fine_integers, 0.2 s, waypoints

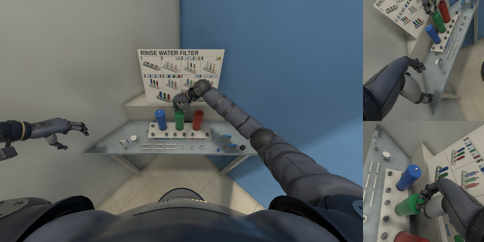R 568 10 205, 0 0 -100, 51 86 0, 8, tips 19 34 124, 24 59 126, 6 54 124, -10 43 56, -22 42 51. L 348 442 283, 1 0 -100, -79 62 0, 68, tips 15 -5 124, 24 -89 126, 6 -88 125, -10 -40 66, -22 -39 60. Base. Head 0 55. Camera 122 0 738, 57 0 -82, 0 -100 0
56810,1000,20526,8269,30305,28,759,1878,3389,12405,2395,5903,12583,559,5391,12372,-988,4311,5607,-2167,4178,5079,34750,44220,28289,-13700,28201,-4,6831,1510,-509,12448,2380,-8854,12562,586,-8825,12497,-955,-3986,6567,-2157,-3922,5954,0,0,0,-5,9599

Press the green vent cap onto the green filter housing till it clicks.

56775,1033,20498,8276,30321,10,1025,1878,3189,12405,2295,6103,12583,559,5591,12372,-1001,4342,5670,-2129,4108,5142,34747,44237,28250,-13699,28204,-10,6822,1507,-509,12447,2449,-8845,12552,587,-8879,12499,-960,-4020,6500,-2121,-3915,5868,-2,0,1,1,9597
